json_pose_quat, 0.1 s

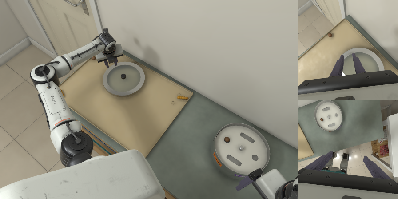R 416 -144 1155, 0 0 -100, 0 -100 0, 128. L 326 747 870, 5 34 -94, 99 -14 0, 34. Base. Camera 155 -80 1808, 22 48 -85, 89 -46 -3
{"right": {"position": [0.416, -0.144, 1.155], "rotation": [0.001, -1.000, 0.000, 0.000], "gripper": 0.128}, "left": {"position": [0.326, 0.747, 0.870], "rotation": [0.114, -0.744, -0.645, -0.132], "gripper": 0.034}, "base": [0.000, 0.000, 0.000]}

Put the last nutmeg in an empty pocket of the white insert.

{"left": {"position": [0.304, 0.795, 0.864], "rotation": [0.133, -0.701, -0.687, -0.138]}}
